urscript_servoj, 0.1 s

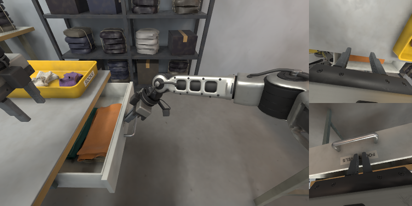R joints 84 13 -100 75 -68 44 -39, 491 103 689, 1 64 -77, -100 1 0, 11. L joints 125 73 -109 117 -78 94 -47, 380 318 844, 10 0 -99, 99 -2 10, 52. Torso joints 192. Base. Head 0 40. Camera 125 0 1075, 76 0 -65, 0 -100 0
servoj([1.4692, 0.2254, -1.7473, 1.3021, -1.1838, 0.7649, -0.6876]) # right
rq_move(230) # right
servoj([2.1891, 1.2709, -1.9030, 2.0460, -1.3669, 1.6465, -0.8285]) # left
rq_move(134) # left
set_torso([0.192])
set_base([0.000, 0.000, 0.0000])
set_head([-0.0005, 0.7015])

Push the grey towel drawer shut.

servoj([1.4594, 0.1126, -1.7385, 1.2008, -1.1866, 0.7631, -0.6708]) # right
servoj([2.1889, 1.2717, -1.9031, 2.0456, -1.3668, 1.6459, -0.8295]) # left
set_base([0.000, 0.000, -0.0002])
set_head([-0.0008, 0.6994])
